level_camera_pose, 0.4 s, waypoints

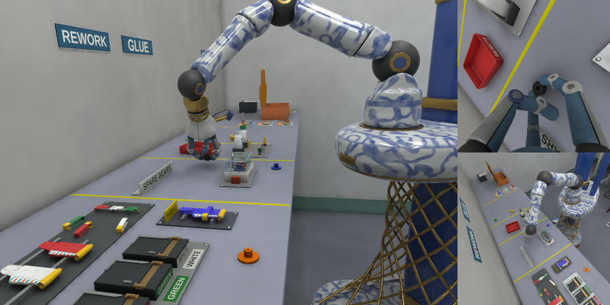R -76 244 963, 8 86 50, -16 50 -85, 30, tips 0 29 103, 17 10 148, -19 9 148. Base. Camera 282, -1 25 97, 100 4 0
R481561491508586550484550415030t500500500i500500500m500500500 B500500500

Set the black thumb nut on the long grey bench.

R482563493513563577489578438016i490499496m510498497
